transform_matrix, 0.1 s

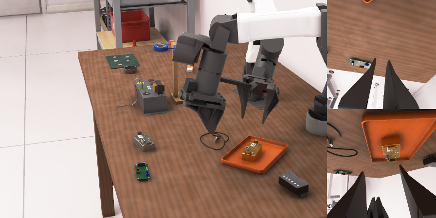R 244 10 89, 52 41 -75, -68 72 -8, 56. L 420 108 133, 27 -5 -96, 16 99 -1, 18. Camera 955 1204 706, -32 -86 -39, -93 36 -3
right matrix: -0.507 -0.685 0.523 0.244 -0.553 0.724 0.412 0.010 -0.661 -0.080 -0.746 0.089; gripper: 0.056
left matrix: -0.950 0.160 0.267 0.420 0.153 0.987 -0.050 0.108 -0.272 -0.007 -0.962 0.133; gripper: 0.018

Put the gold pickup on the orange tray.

right matrix: -0.506 -0.685 0.524 0.236 -0.551 0.724 0.414 -0.008 -0.663 -0.079 -0.744 0.113
left matrix: -0.950 0.161 0.267 0.420 0.153 0.987 -0.051 0.108 -0.272 -0.008 -0.962 0.133
